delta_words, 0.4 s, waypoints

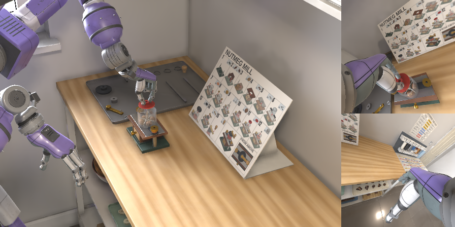R -274 856 1075, 0 100 0, 94 0 -35, 96, tips 15 -12 123, 21 106 124, 4 106 125, -13 107 122. L -86 960 1597, 0 100 -2, -78 -1 -63, 5, tips 17 -33 124, 16 -60 125, 6 -45 63, -10 -43 56. Base. Camera 1120, 0 54 84, 100 0 0

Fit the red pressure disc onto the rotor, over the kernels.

R right 0 L down 5 close 5t501493498i501507498m500500500r500500500 B500500500
